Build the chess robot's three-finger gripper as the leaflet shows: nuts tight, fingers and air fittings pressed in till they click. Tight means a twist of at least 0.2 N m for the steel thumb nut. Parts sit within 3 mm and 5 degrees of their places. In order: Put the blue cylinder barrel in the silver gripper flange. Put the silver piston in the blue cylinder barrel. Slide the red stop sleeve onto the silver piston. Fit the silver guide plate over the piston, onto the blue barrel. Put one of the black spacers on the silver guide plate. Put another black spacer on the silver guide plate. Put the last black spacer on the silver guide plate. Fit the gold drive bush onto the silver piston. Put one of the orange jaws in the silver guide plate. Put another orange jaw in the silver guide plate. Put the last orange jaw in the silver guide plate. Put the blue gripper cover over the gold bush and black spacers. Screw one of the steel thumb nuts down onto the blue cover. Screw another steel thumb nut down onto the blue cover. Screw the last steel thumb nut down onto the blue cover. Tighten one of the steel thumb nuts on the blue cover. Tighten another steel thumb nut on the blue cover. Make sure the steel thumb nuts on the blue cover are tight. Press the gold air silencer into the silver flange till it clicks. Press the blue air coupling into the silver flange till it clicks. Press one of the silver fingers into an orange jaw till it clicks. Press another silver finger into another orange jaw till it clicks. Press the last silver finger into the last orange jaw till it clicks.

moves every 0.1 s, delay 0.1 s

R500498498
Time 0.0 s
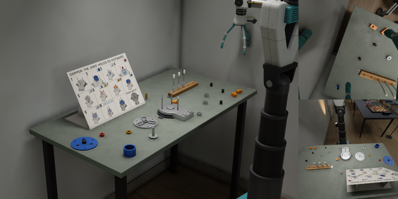C523 R633700912500600500425500434175t500404700i583548700m417548700e706627855

B501503504
B503512514
B506525528
B509538541
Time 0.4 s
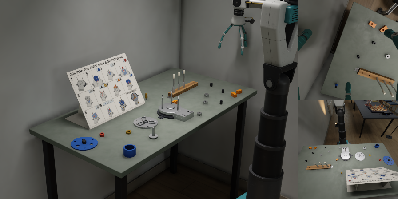C523 R627700911499600499427499432175t500404700i583548700m417548700e702627856

B511548552
B512556562
B512561569
B513564572
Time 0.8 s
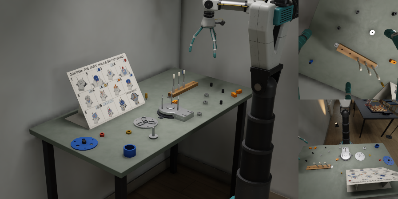C523 R577700893500600500439500421175t500404700i583548700m417548700e666627853

B513563572
R503500501 B513560570
B512555564
B510548555
